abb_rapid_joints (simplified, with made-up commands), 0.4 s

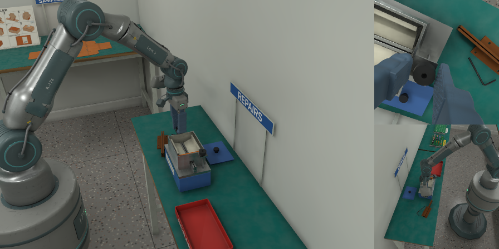R joints -29 35 98 0 47 13, 526 278 154, 0 0 -100, -29 96 0, 31. Torso joints 195. Base. Camera 438 -901 898, 9 84 -53, 99 -13 -3
MoveAbsJ [-29.4,34.9,98.3,-0.4,46.6,12.7], v10, fine, tool0;
g_MoveTo 30.9;
Set_torso [195.0];
Set_base [0.0,0.0,0.0];

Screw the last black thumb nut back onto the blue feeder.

MoveAbsJ [-28.9,33.6,100.6,-0.1,45.7,-41.0], v40, fine, tool0;
